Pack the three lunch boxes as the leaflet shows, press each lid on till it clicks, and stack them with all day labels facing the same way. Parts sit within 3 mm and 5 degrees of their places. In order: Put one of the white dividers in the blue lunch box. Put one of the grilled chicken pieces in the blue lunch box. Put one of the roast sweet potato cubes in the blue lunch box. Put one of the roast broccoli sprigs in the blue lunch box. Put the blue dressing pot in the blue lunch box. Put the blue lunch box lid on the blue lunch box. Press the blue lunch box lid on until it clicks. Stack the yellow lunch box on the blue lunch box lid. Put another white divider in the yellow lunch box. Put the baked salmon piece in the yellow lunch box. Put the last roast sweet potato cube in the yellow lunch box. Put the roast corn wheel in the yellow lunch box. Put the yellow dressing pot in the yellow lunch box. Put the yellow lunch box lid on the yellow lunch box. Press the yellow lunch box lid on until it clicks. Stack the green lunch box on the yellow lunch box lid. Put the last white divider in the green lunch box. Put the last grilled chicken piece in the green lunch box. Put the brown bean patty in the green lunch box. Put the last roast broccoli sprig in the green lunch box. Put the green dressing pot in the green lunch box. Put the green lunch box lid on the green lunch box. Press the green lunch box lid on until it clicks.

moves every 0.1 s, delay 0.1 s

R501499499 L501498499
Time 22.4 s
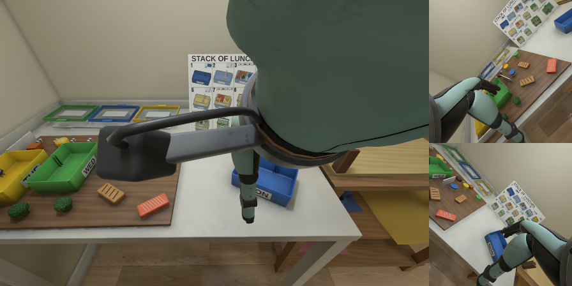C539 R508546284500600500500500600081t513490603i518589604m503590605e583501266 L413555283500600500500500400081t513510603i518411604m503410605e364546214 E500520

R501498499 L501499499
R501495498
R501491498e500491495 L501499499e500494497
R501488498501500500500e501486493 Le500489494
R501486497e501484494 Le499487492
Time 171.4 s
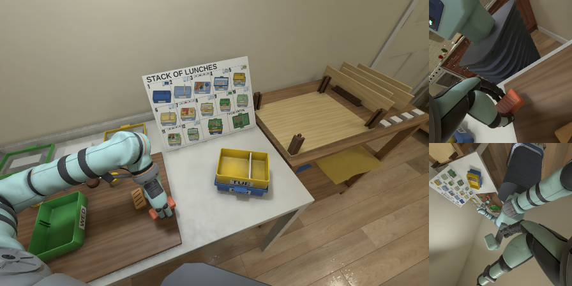C548 R613488216431459559442580487081t513490603i518589604m503590605e620545174 L457627297493599508436490576030t513482604i521440605m506440605e383585281 E516542

hold
L500487500500504500500
L503476502500508500500
L513470509500512500500
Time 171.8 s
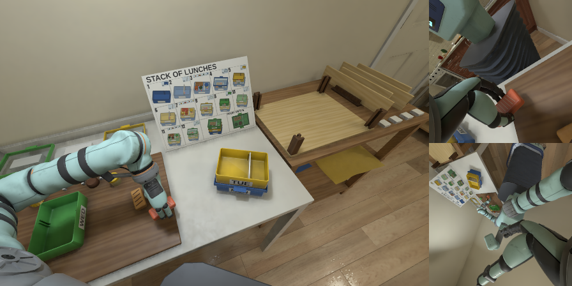C548 R613488216431459559442580488081t513490603i518589604m503590605e619545174 L457625297493599508438489578030t513482604i521440605m506440605e383584283 E516542

L524469516500515500500
L534475522500517500500
L540484526500518500500
L542491528500518499500
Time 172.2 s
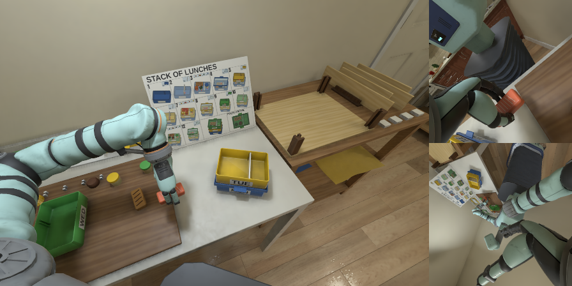C548 R613488216431459559442580488081t513490603i518589604m503590605e620545174 L467613304495599510456489589030t513482604i521440605m506440605e395578299 E516542

L542494528500517499500e555500531
L542494528501517499500e557497527
L543494528501518499500e557492523
L543495528501518499500e558489518
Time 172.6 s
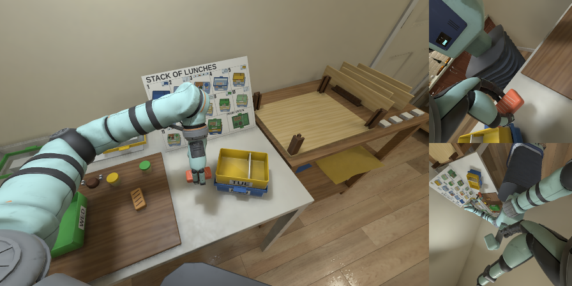C548 R613488216431459559442580488081t513490603i518589604m503590605e619545174 L486610316498600509482490598030t513482604i521440605m506440605e418577313 E516542

L541495527501517499500
L536497523501515499500e551483508
L530500519502512499500e543485503
L519505513502508499500
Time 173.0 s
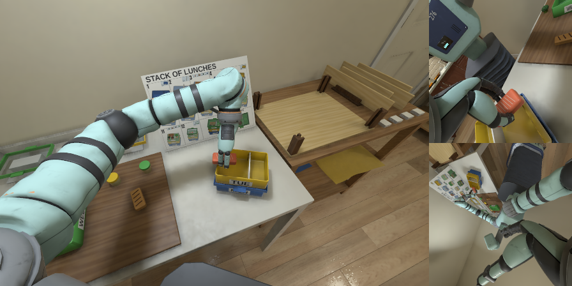C548 R613488215431459559441580488081t513490603i518589604m503590605e619545174 L504609328500600509508491599030t513482604i521440605m506440605e443570319 E516542

L509508507501505499500
L503506503
L500502500501501499500
hold
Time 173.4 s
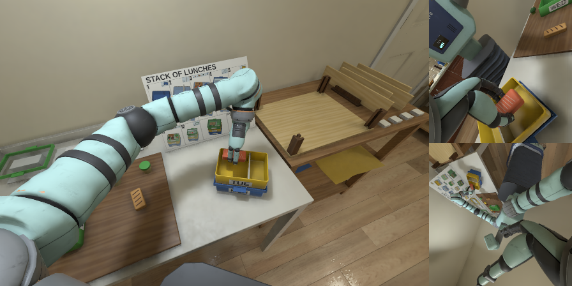C548 R613488216431459559442580488081t513490603i518589604m503590605e619545174 L510612332501600510516490598030t513482604i521440605m506440605e452569319 E516542

hold
L498505500
L498513501
L498520500
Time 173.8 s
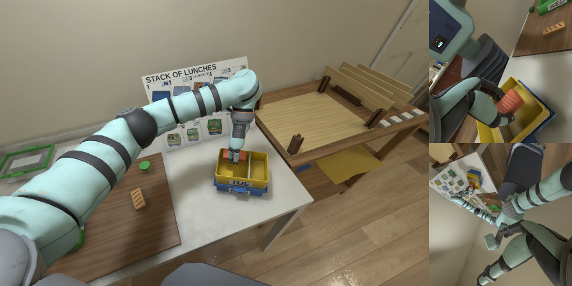C548 R613488216431459559442580488081t513490603i518589604m503590605e619545174 L510613332502599510517489598030t513482604i521440605m506440605e452571319 E516542

L499522499
L499519499
L499513499
L499510499
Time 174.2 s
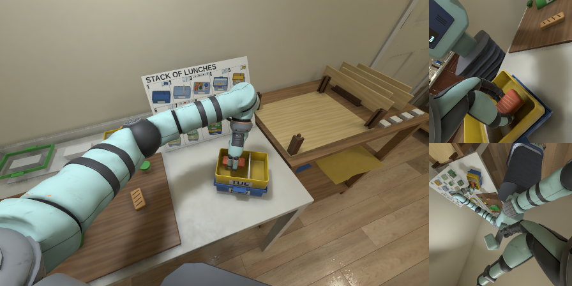C548 R613488216431459559442580488081t513490603i518589604m503590605e619545174 L510622333502599510517490598030t513482604i521440605m506440605e453577317 E516542

L498508499t501491498i499504499m499505498
L498504499t500497500i500501500m500502500
Lt500501500i500499500m500499500
Lt500501500m500498500
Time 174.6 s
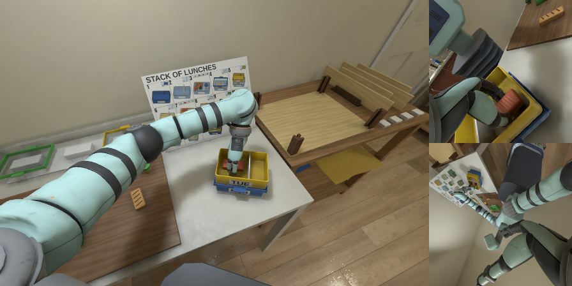C548 R613488216431459559442580488081t513490603i518589604m503590605e619545174 L510626333502599510517490598030t513483604i520440605m505440605e453580316 E516542

Lt500501500i500498500m500498500
Lt500502500i500497500m500497500
Lt500503500i500496500m500497500
hold
L499498499t500501500i500499500
hold
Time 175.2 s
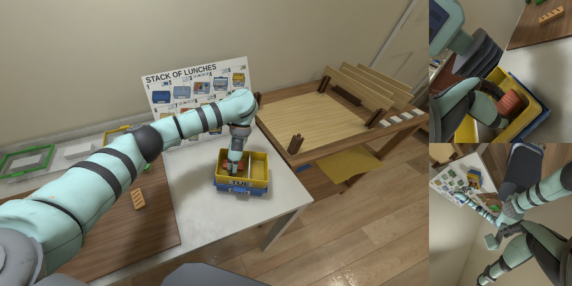C548 R613488216431459559442580488081t513490603i518589604m503590605e619545174 L510626333502599510517489598039t513486605i521435606m506435605e453580316 E516542

L499498499501500500500
L499497498508499499500
L499495497515499497500
L499494498519500497500e486512497
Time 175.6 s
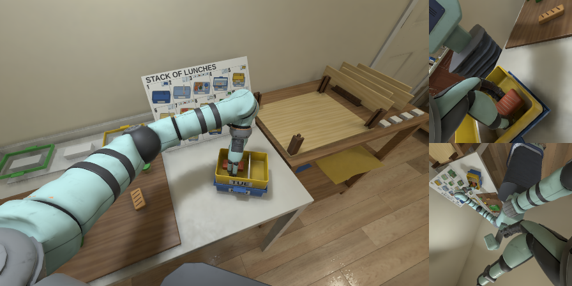C548 R613488216431459559441580488081t513490603i518589604m503590605e619545174 L510626333503598519516481597039t513486605i520435606m505435605e452580316 E516542

L499494499519500497500
L499495500519500497500
L499496501519500497500
L499496501518500497500
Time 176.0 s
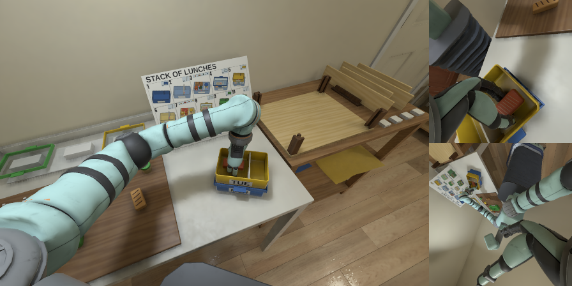C548 R613488216431459559442580488081t513490603i518589604m503590605e619545174 L511623333507588546514453587039t513486605i520435606m506435605e446584314 E516542

L499496501517500497500
L499497501511500498500
L499499501
hold
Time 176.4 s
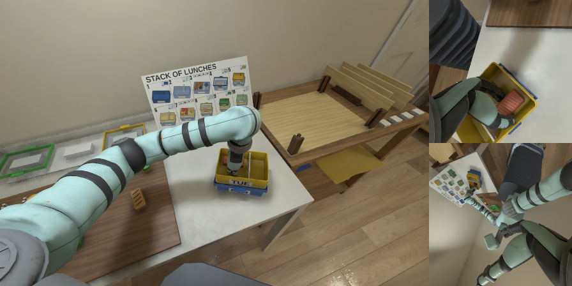C548 R613488216431459559442580488081t513490603i518589604m503590605e619545174 L511622335510577563512436576039t513486605i520435606m505435605e443588313 E516542

hold
L499498498
L498497496
hold
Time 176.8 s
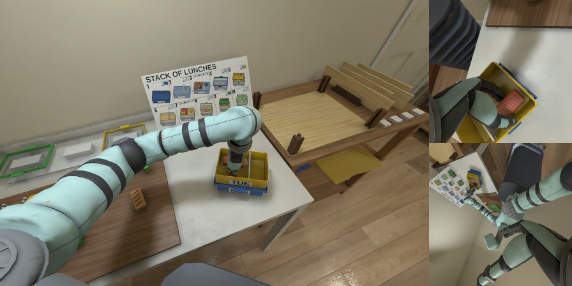C548 R613488216431459559441580488081t513490603i518589604m503590605e619545174 L511622335510577563512436576039t513486605i520435606m506435605e443588313 E516542

hold
L499499499
hold
L499497499
L499487499
L498477499
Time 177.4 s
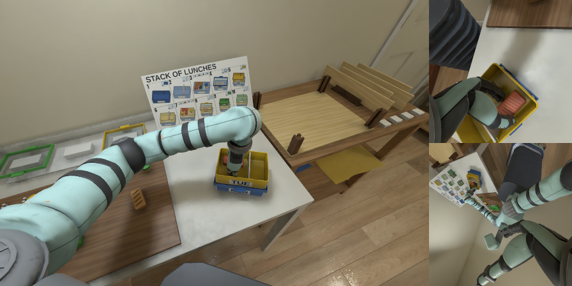C548 R613488216431459559441580488081t513490603i518589604m503590605e619545174 L511622334510577563512436576039t513486605i520435606m505435605e442587313 E516542

L496470499e499479509
L492468498500499499500t500501500i499499500m500499500e494479508
L476477495499495496500e475487503
L459489492498492494500e455499496
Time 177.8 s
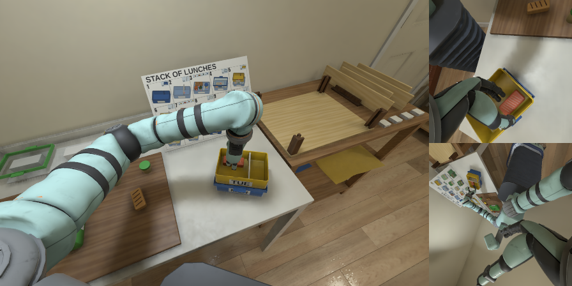C548 R613488216431459559441580488081t513490603i518589604m503590605e619545174 L509610334510577563512436576039t513486605i520435606m506435605e441579317 E516542

L448498490498491493500e445508488
L445503489498490492500e442512480
L446504489498490492500e442511473
L447505488498490493500e444509467
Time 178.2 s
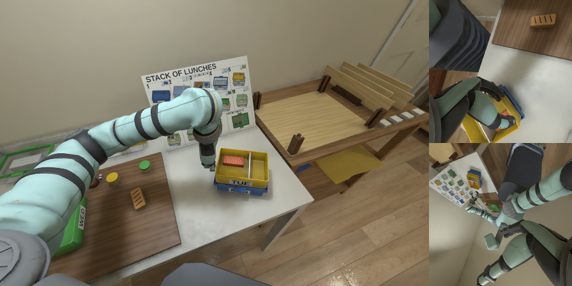C548 R613488215431459559442580488081t513490603i518589604m503590605e619545174 L489608330511577563494437578041t513487605i520434606m506434605e418581312 E516542

L446505488498490493500e445508461
L446505489498489493500e447505456
L446505489497489493500e451502451
L446505489497490494500e455500447
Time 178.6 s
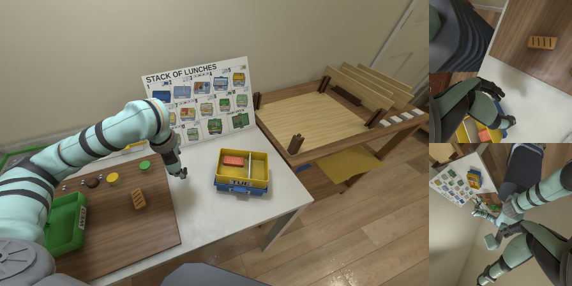C548 R613488216431459559441580488081t513490603i518589604m503590605e619545174 L467611325511577562475441577041t513487605i520434606m506434605e394584295 E516542

L445505489497490494500e461500443
L446505489497489494500e468500441
L446505489497489494500e476501442
L446505489496489494500e483503444
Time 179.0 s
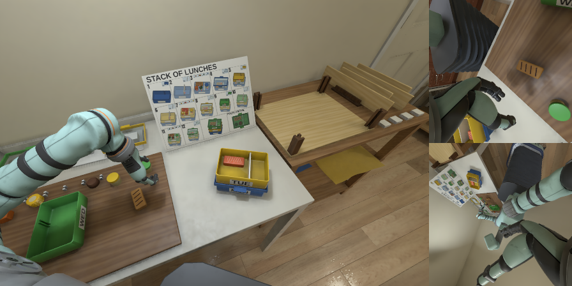C548 R613488216431459559442580488081t513490603i518589604m503590605e620545174 L444613320510579560458448575041t513487605i520434606m506434605e377585271 E516542

L445504489496489495500e489503449
L445504489495489496500e493502454
L446505489495489496500
L446505489495488496500
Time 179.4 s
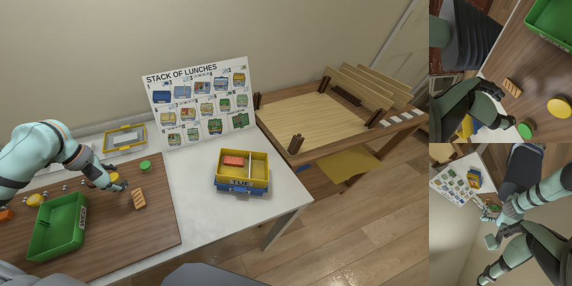C548 R613488216431459559442580488081t513490603i518589604m503590605e620545174 L421615316508582556442458570041t513487605i520434606m506434605e372586248 E516542

L446505489494488496500
L446505489493488497500
L446505490492488498500e497491485
L446504490492488498500
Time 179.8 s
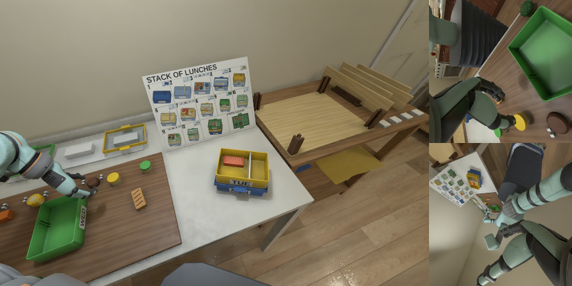C548 R613488216431459559442580488081t513490603i518589604m503590605e620545174 L398617311505586550428468562041t513487605i520434606m506434605e370584236 E516542

L446504490492487499500
L446504489491487500500
L446505489491487500500
L446505489490487501500
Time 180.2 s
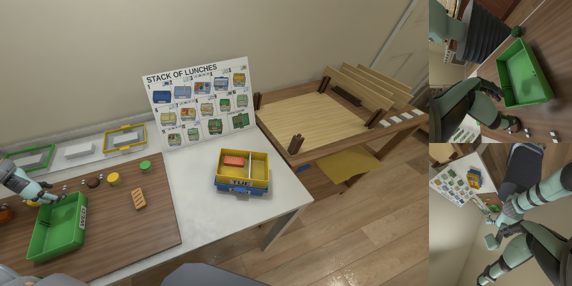C548 R613488216431459559442580488081t513490603i518589604m503590605e620545174 L375620307500592540417478551041t513487605i520434606m506434605e369578233 E516542

L447504490489486502500
L447504490489486503500
L447504490488486504500
L450505491488487504500
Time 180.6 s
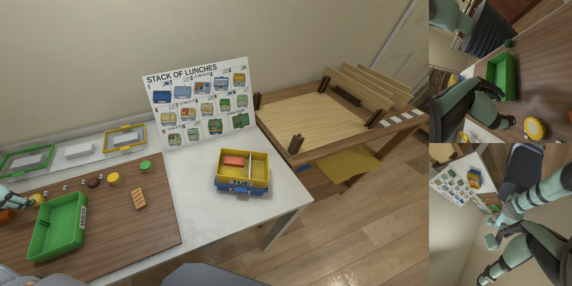C548 R613488216431459559442580488081t513490603i518589604m503590605e620545174 L351622302493597525408484536041t513487605i520434606m506434605e367571239 E516542

L457506492489489505500
L465507493491491505500
L477508495494493504500
L489509497496496503500
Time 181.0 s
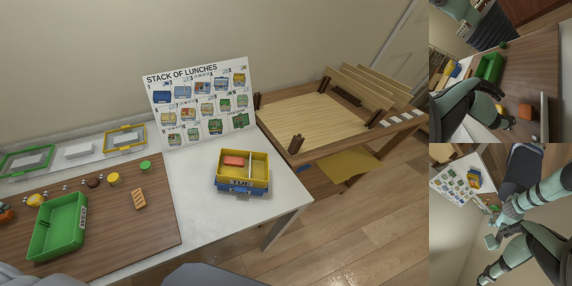C548 R613488216431459559442580488081t513490603i518589604m503590605e620545174 L333625298486599508404485523041t513487605i520434606m506434605e367568254 E516542

L495506497
L498501498
hold
hold
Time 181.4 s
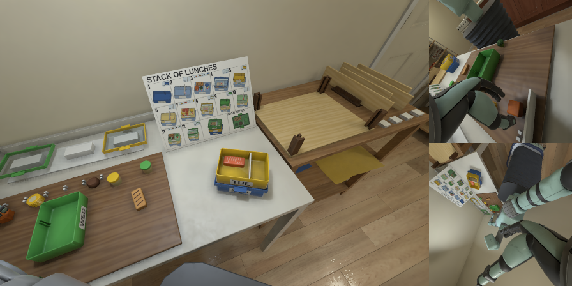C548 R613488216431459559442580488081t513490603i518589604m503590605e620545174 L330628297484599504403484520041t513487605i520434606m506434605e368570258 E516542

L500498500500502501500
L500498500500506501500
L500497499500510500500
L500497499500513500500
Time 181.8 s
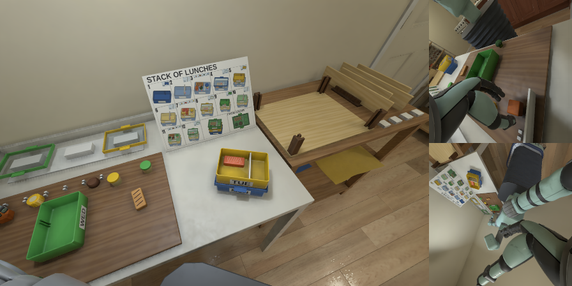C548 R613488216431459559442580488081t513490603i518589604m503590605e620545174 L330628297483598504405483524041t513487605i520434606m506434605e368570258 E516542

L501497499500516500500
L501497499500518500500
L500496499500519500500
L500496499500518500500
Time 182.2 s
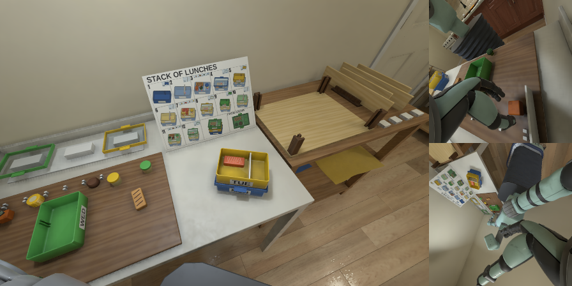C548 R613488216431459559442580488081t513490603i518589604m503590605e620545174 L330627297485599508413483546041t513487605i520434606m506434605e368570258 E516542

L499498499500518500500
L499499498500518500500
L500500498500518500500
L500500499500518500500
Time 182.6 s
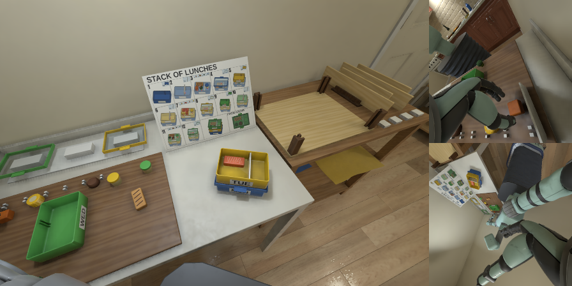C548 R613488216431459559442580488081t513490603i518589604m503590605e620545174 L329627297488599512429483568041t513487605i520434606m506434605e368570258 E516542

L500500499500517500500
L500500499500515500500
L500500499500511500500
L500500499500508501500e498498497
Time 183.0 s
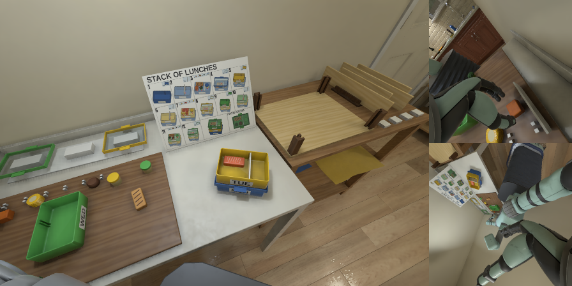C548 R613488216431459559442580488081t513490603i518589604m503590605e620545174 L329627297491599515449483584041t513487605i520434606m506434605e368571257 E516542

L500499499500505501500
L500498500500503500500
hold
L500499499500501500500
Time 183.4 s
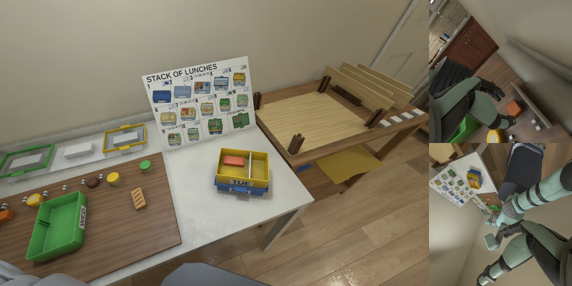C548 R613488216431459559442580488081t513490603i518589604m503590605e620545174 L329627297492598515457483588041t513487605i520434606m506434605e368571256 E516542

hold
hold
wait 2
L501499500
hold
